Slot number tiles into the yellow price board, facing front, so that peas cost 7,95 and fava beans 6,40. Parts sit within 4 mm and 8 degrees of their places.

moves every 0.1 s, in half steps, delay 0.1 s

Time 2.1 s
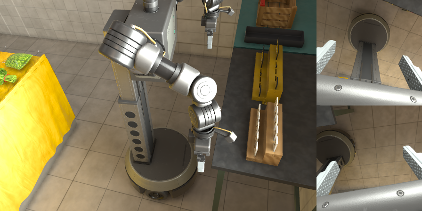C547 R520706379500600500482500402110e468603400 L546700535500600500482500402110e573617590

hold
B499500503
B495500511
B489500523
R498498502 B483499535
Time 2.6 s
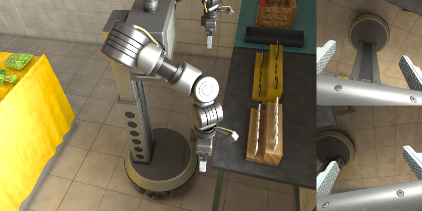C547 R522706380500600500484500401110e469603400 L545700536500600500484500401110e572617591

R497496505 L495498505 B478499545
B474499553
R499498504 B470498560
L498500500 B467498569
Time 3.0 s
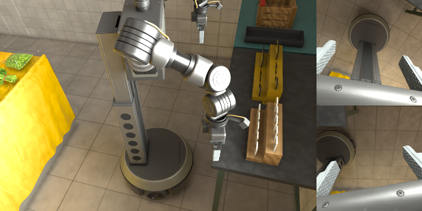C547 R533706390500600500498500400110e477603402 L534700549500600500498500400110e555616605

R502500500 B464498573
L498500502 B463497576
B462497580
B461497581
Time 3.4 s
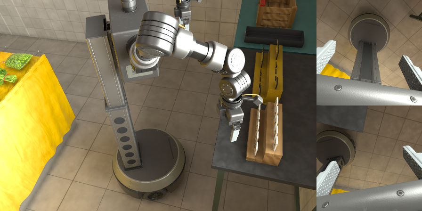C547 R548706410500600500520500402110e490603408 L513700565500600500520500402110e522617623

B461497577
B463497576
B465497571
B469498564
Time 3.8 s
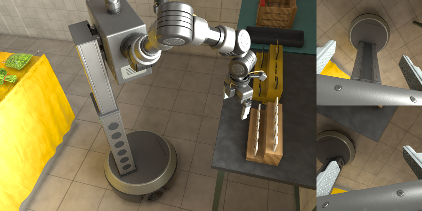C547 R558706433500600500542500409110e502603419 L488700576500600500542500409110e483617635

L503500499 B472498555
B476498548
R501502498 B481499538
B487499526
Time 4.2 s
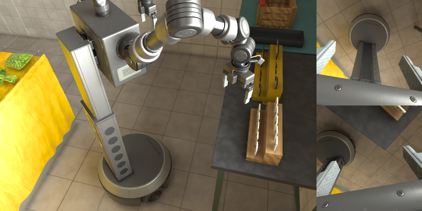C547 R561706450500600500556500417110e509603428 L469700579500600500556500417110e452617637

R501502498 B493499516
R502502497 L506500499
B500499498
B501499489
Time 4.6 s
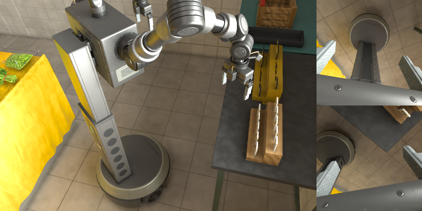C547 R561706453500600500559500419110e511603430 L465700579500600500559500419110e443617637

B501499481
L497500498 B501499473
B501499465
R499500497 L499500497 B502499458
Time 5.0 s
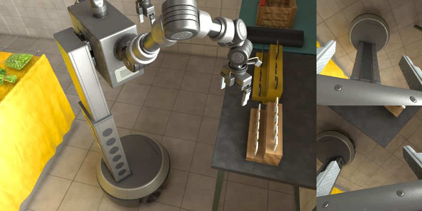C547 R557706444500600500554500416110e506603425 L469700576500600500554500416110e450617635

R499500497 B502499452
L503500499 B502499446
B503499440
B503499435
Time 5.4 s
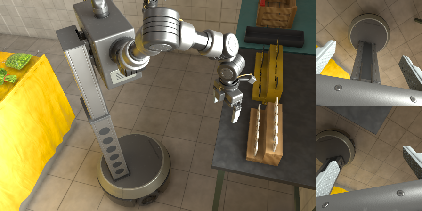C547 R545706424500600500541500409110e492603413 L478700568500600500541500409110e467617629

B503499431
B503499426
R498500500 B503499421
R498500498 B503499420
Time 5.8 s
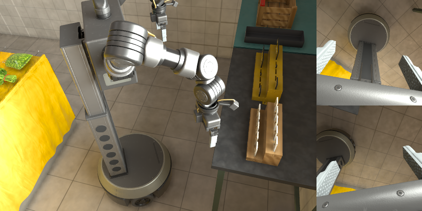C547 R523706399500600500521500402110e470603400 L488700553500600500521500402110e489617616

B503499417
B503499415
B503499416
B503499414
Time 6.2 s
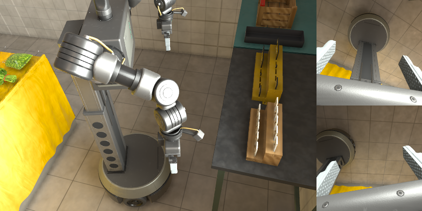C547 R491706376500600500496500400110e441603390 L495700535500600500496500400110e512617596

B503499416
B503499418
B503498418
B502498422
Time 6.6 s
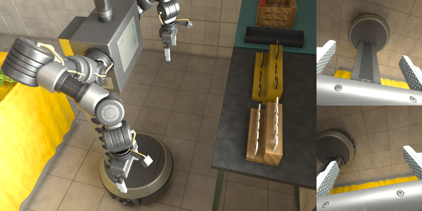C547 R454706362500600500471500404110e409603389 L498700515500600500471500404110e529617570

B502498426
B502498429
B502498433
B502498438
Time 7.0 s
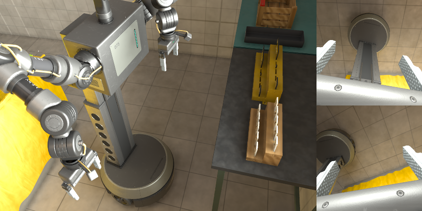C547 R420706358500600500451500413110e381603394 L496700497500600500451500413110e539617543

B502498443
R501500502 B502498451
B501498458
B501498464
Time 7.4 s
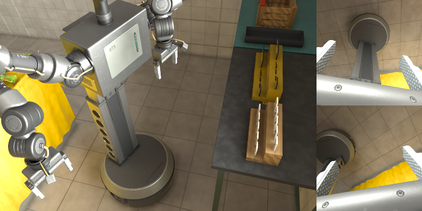C547 R394706359500600500437500422110e361603402 L492700484500600500437500422110e542617522

R503498500 B500498471
R503498500 B500498477
B500498485
R503500500 L501500501 B501498492
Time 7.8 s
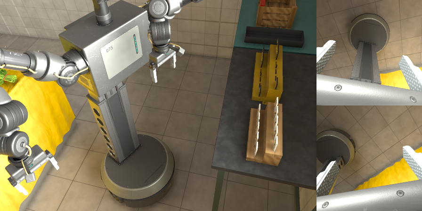C547 R383706362500600500432500427110e351603407 L489700479500600500432500427110e542617511

hold
hold
hold
R500498503
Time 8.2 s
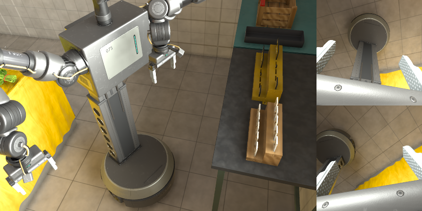C547 R382706362500600500431500428110e350603408 L489700478500600500431500428110e542617509

hold
hold
hold
L501500501
hold
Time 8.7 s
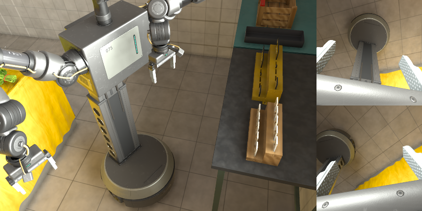C547 R382706362500600500431500428110e350603408 L489700478500600500431500428110e542617510

hold
hold
B500500500
L501500499500498500500
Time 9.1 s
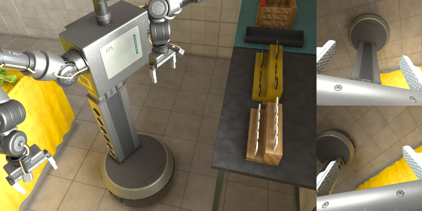C547 R382706362500600500431500428110e350603408 L489700479500600500431500428110e542617510

L500500497500494500500
L501500493499486501500
L501500490500480503500
L502500486499474504500
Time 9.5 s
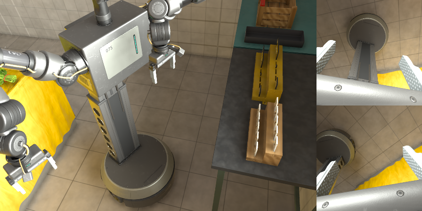C547 R381706362500600500431500428110e349603408 L489700478500600500435500424110e542617509

L502500483499468504500
L504500479499460504500
L505500474499454504500
L506500470499448507500
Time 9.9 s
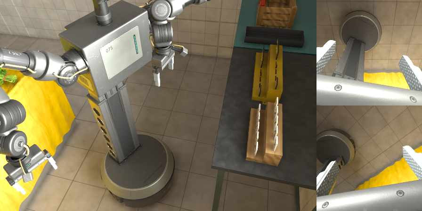C547 R382706362500600500431500428110e350603408 L490700474497600499455498411110e543618509

L509500467499444507500e507508501
L512500464500438508500e507508501
L514502461500432508500e508510500
L516502460500426508500e510514498
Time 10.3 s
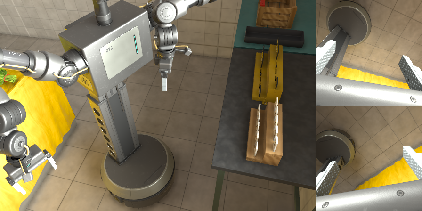C547 R382706362500600500431500428110e350603408 L492700468493600497492496400110e544620509

L521504457502420510500e511516500
L526504455502418510500e511516500
L528506453503412511500e513518498
L534508452503408511500e513520498
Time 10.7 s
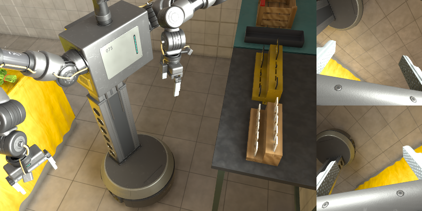C547 R382706362500600500431500428110e350603408 L496700459489599493544499410110e546623508

L538510451505402513500e513520498
L544510451505400513500e514522500
L550512450506396514500e514522500
L554514452506394514500e514522500
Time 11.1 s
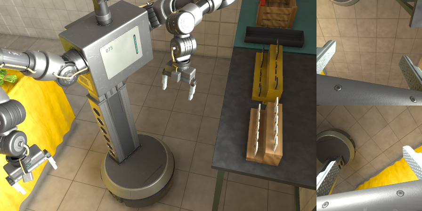C547 R382706362500600500431500428110e350603408 L503702449486598488590507456110e548627508

L560518454508392515500e514524500
L565520457508388515500e514524500
L571522460509386517500e513524501
L574524463508386515500e513524501
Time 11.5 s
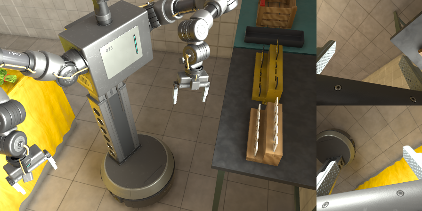C547 R382706362500600500431500428110e350603408 L515706441487598483594518528110e551632507

L577526465508386515500e513524501
L581526469506384517500e513524501
L586528474506382517500e513526501
L589530479506384517500e511526500
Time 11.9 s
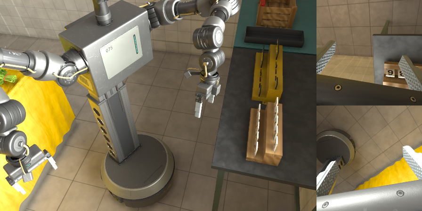C547 R382706362500600500431500428110e350603408 L530711434490597479546523586110e553637507

L592532485505384515500e513526504
L593532489505386515500e511526503
L592534496503388514500e510524501
L592534502502388513500e510522504
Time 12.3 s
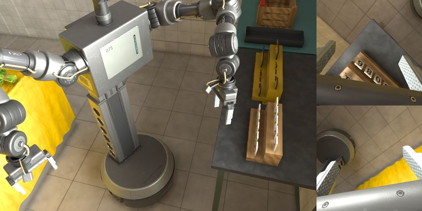C547 R382706362500600500431500428110e350603408 L548717431496597477470520593110e556642508

L592534507500390511500e510522504
L589532510499394513500e510524504
L590532516497396511500e510526501
L587530519497400509500e509524503
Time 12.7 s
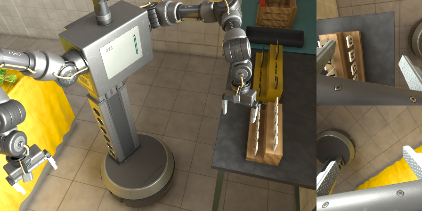C547 R382706362500600500431500428110e350603408 L565723432504597478414515549110e557646508

L583530523496404507500e509522503
L579528525495408506500e507520501
L577526529495412506500e507520504
L573524530493416504500e507520501
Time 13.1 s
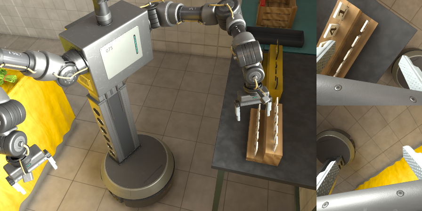C547 R382706362500600500431500428110e350603408 L581729436513597481401510487110e559651509

L569522529494422503500e504518501
L563522529493428502500e504516501
L557520529493432502500e504516501
L553516531493436499500e506514505
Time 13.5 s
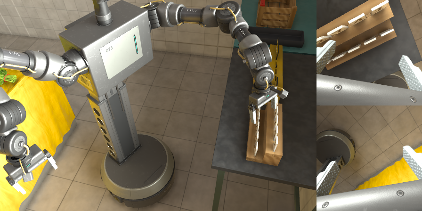C547 R382706362500600500431500428110e350603408 L595734442519597485420506440110e560654509

L547512528493444499500e504512504
L542512529493450499500e506514505
L537512524493456499500e504512504
L533510523496460499500e501510501
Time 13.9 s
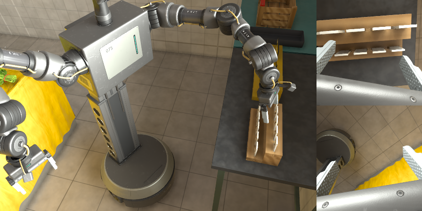C547 R382706362500600500431500428110e350603408 L604736448524596488448503415110e561657510

L527508520496468499500e501506499
L522504515497474497500e500502500
L516504512497480497500
L510502507499486499500
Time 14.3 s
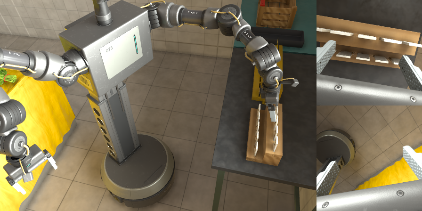C547 R382706362500600500431500428110e350603408 L609738451528596491467501405110e561659510

L506502505
hold
hold
hold
L508520497499500499460
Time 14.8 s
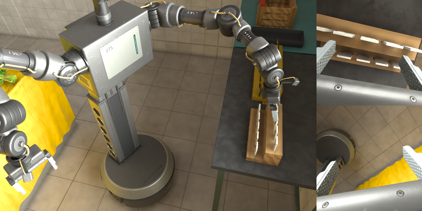C547 R382706362500600500431500428110e350603408 L610738452528596492471500404110e561659510

L517538497497500500460
L515554495499500501460
L508550497500500500460
L501536499500502500465
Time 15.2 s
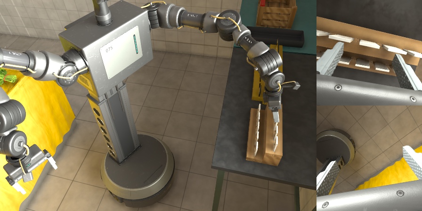C547 R382706362500600500431500428110e350603408 L612745451528596491471499404077e561664508

hold
hold
hold
hold
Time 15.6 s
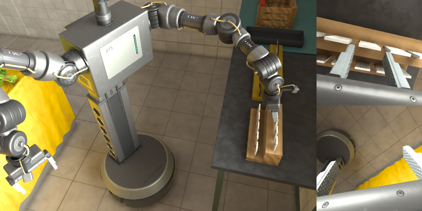C547 R382706362500600500431500428110e350603408 L612749451528596491471499404049e561667507

L506516497
L510532495501498499500
L510540495
L510534495
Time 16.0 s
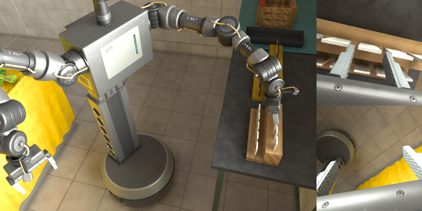C547 R382706362500600500431500428110e350603408 L613752451528596492472500404049e560669506

L507522498
L503512500
L501504501
hold
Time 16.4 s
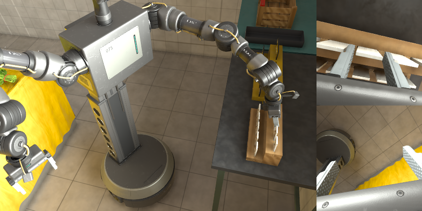C547 R382706362500600500431500428110e350603408 L614756450529595492472500404049e558673503

L500500500
L500500500500500500485
hold
hold
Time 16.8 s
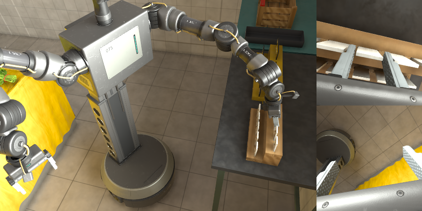C547 R382706362500600500431500428110e350603408 L615756450529595492472500404042e558674503

L500500500
hold
hold
L500500500500500500490
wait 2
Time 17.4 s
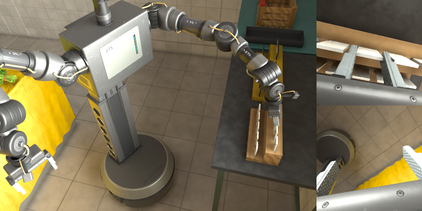C547 R382706362500600500431500428110e350603408 L615756450529595492472500404041e558674503

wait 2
L500480500
L499460501
L496438502
L487430505
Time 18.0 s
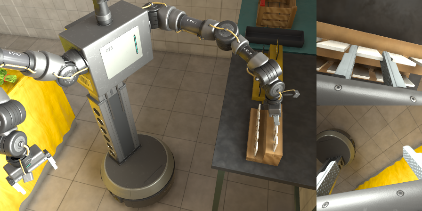C547 R382706362500600500431500428110e350603408 L615753450529595492472500404041e559671503

L483412506e511430527
L482402513
L488410530
L501438551
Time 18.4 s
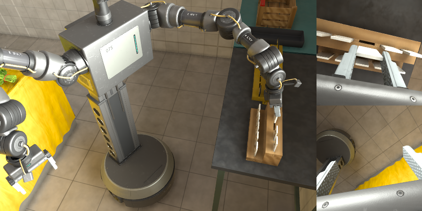C547 R382706362500600500431500428110e350603408 L612737451529595491472500404041e561659508

L519470579
L533492602
L540506615
L542506616e527492608
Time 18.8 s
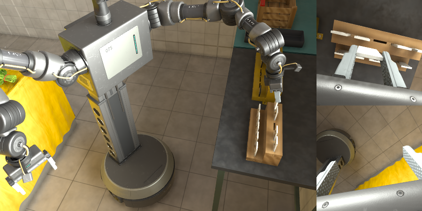C547 R382706362500600500431500428110e350603408 L614729465529595492472500404041e567653523

L540506615
L537506615
L537506615
L539508614
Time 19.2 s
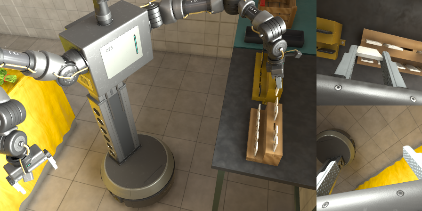C547 R382706362500600500431500428110e350603408 L622730487529595491472500404041e571652544

L542508616
L540506615
L540506615e494504579
L539504613e492500570
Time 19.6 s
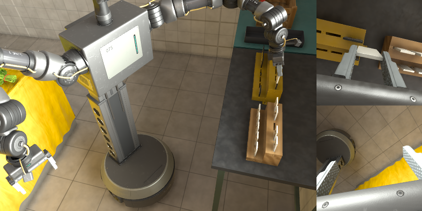C547 R382706362500600500431500428110e350603408 L630732509528595491472500404041e572655561

L539506613
L539506614
L537508615500502500500
L540508615
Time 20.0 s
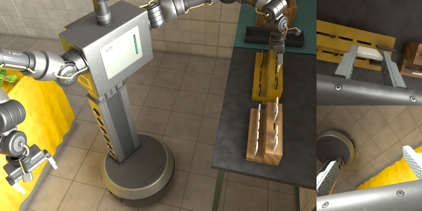C547 R382706362500600500431500428110e350603408 L637733531529595492472500404041e571656574

L539508611
L534514604
L525530579
L518546550
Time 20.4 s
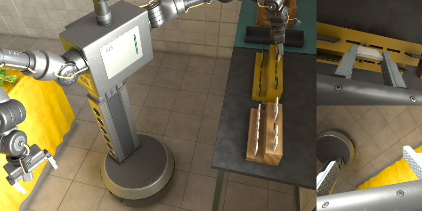C547 R382706362500600500431500428110e350603408 L645735553528596491471499404041e569659582

L511554524
L503550508
L499532501
hold
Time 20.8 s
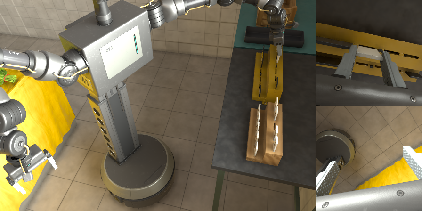C547 R382706362500600500431500428110e350603408 L647745559528596491471500404041e570664582

hold
hold
hold
L501502499
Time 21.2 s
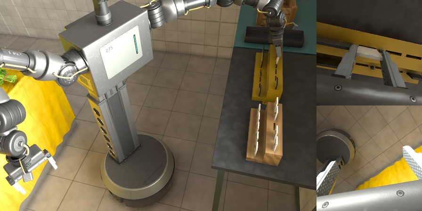C547 R382706362500600500431500428110e350603408 L647746559528595491471500404041e569665583

L500506500
L500510500
L499512501
L500512500
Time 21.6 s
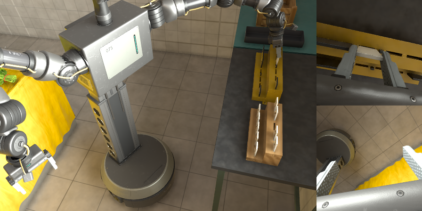C547 R382706362500600500431500428110e350603408 L647748559528595491471500404041e570666583

L500512500
L500514500
L500514500
L500512500
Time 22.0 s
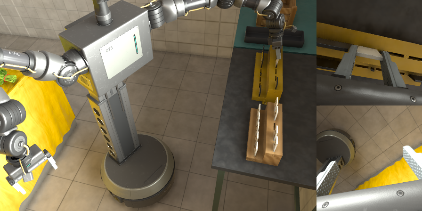C547 R382706362500600500431500428110e350603408 L647750559528596491471500404041e570667582

L500512500
L500512500
L500514500
L500512500
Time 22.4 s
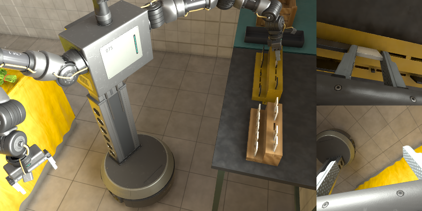C547 R382706362500600500431500428110e350603408 L647753559528595491471500404041e570668582

L500512500
L500508500
hold
hold
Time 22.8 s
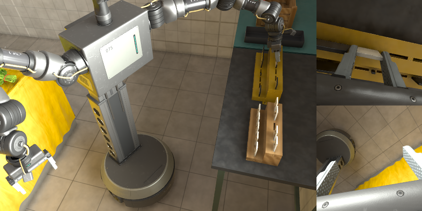C547 R382706362500600500431500428110e350603408 L647755559529595491471500404041e570670582

L500502500500500500510
L500502500499500501504
L500496500
L500478500
L500460500
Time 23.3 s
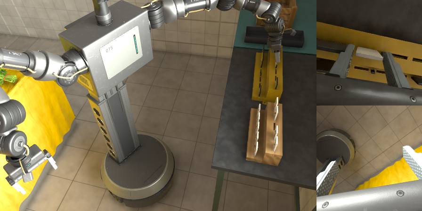C547 R382706362500600500431500428110e350603408 L647755559528596491471499404050e570670581

L499452499
L496456493500500500504
L487462474501500501500
L475470451
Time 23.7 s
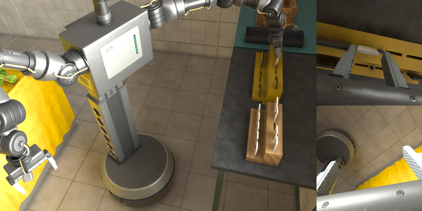C547 R382706362500600500431500428110e350603408 L647747559528596491471499404048e570666583

L462490423503500503500
L451510407502500504500
L445522395502500504500e509496467
L443524391502500504500
